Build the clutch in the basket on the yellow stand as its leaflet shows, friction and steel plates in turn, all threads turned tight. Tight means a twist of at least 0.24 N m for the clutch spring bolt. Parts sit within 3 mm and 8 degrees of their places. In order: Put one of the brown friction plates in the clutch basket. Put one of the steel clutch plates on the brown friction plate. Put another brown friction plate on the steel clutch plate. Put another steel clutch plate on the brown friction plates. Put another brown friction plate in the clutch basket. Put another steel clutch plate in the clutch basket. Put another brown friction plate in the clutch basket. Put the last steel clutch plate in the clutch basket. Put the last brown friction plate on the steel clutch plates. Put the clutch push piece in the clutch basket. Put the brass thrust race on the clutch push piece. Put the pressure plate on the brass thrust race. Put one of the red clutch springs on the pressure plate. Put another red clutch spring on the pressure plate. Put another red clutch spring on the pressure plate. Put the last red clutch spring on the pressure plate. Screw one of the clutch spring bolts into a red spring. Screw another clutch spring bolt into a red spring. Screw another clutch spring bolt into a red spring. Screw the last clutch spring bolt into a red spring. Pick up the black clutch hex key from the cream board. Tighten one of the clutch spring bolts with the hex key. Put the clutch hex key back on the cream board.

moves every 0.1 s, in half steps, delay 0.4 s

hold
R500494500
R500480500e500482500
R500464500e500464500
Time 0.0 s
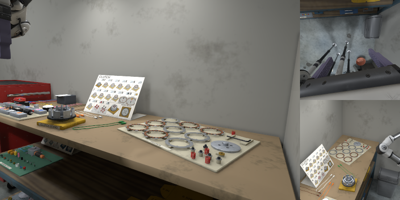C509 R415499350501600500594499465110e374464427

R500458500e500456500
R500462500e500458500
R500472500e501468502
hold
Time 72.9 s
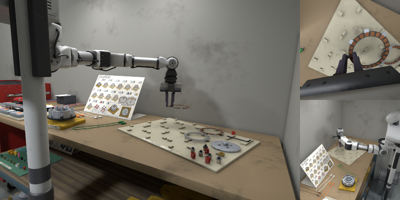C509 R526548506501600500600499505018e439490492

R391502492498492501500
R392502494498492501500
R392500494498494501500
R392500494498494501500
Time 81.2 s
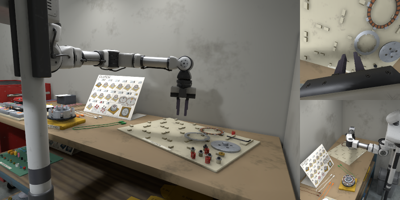C509 R541553464500600500597500476023e452490486

hold
hold
R500500500
hold
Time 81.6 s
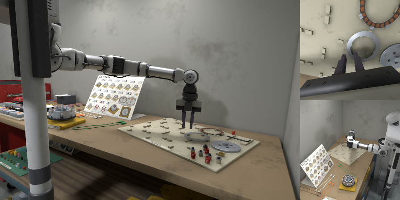C509 R546566462500600500596500472023e459497482

hold
R498514501
R498528501
R498532501
R498526501499500498500
R498520501
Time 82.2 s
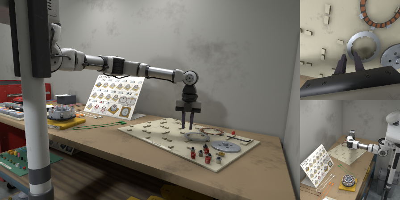C509 R546566463500600500596500472023e459498482

R498516501
R500510500
R500504500
hold
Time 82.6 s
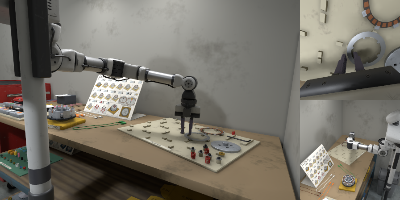C509 R545573463501600500596499472023e458501482

R500500500500500500484
hold
hold
hold
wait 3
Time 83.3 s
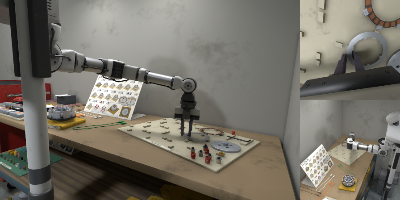C509 R545575463501600500596499472023e458502482

hold
R500478500
R498452501500498500500
R486424503500496500500
R470408506500494500500
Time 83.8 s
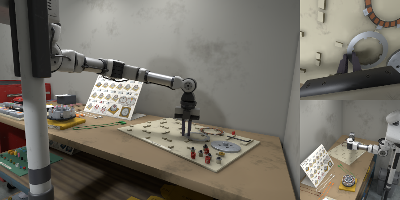C509 R545575463501600500596499472013e458502482

R449410512500492500500
R428424517500492500500e433464532
R411444523499494503500e413474535
R402460528499494503500e408482533
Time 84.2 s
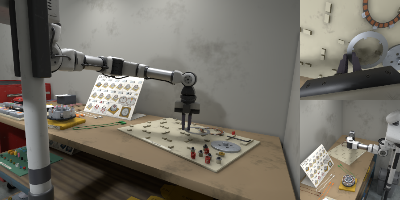C509 R544565463501600500596499473013e456497484

R396480530498492501500
R394492531498492501500
R392500532499492503500
R393500534501492502500
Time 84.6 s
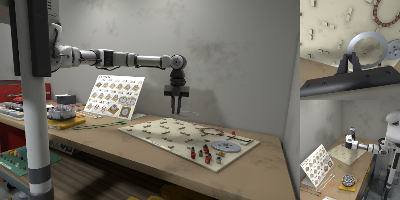C509 R532550466502600500597499478013e442488490

R393500534500492500500
R394500536498492501500
R394500536498494501500
R394500536500494500500
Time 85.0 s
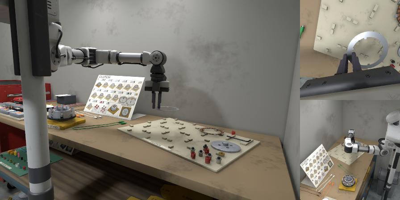C509 R509546472501600500599499483013e419487495

R394500536501492502500e386506471
R393500534499492503500
R395500533498492501500
R394498531500492500500
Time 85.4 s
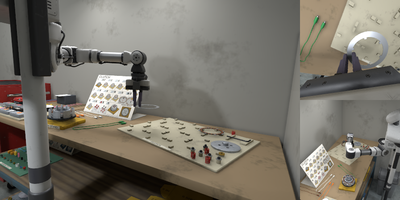C509 R486546480501600500599499489013e394486494

R394498531500492500500
R394500529501494502500
R393500527501494502500
R392500525500492500500
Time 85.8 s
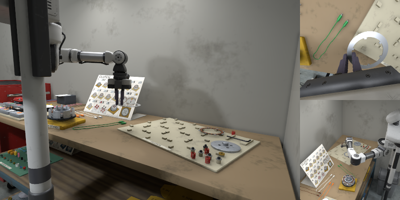C509 R460546488501600500600499495013e370488486

R392500524500492500500e425512420
R390500520498492501500
R390500518499492503500
R391500515501494502500
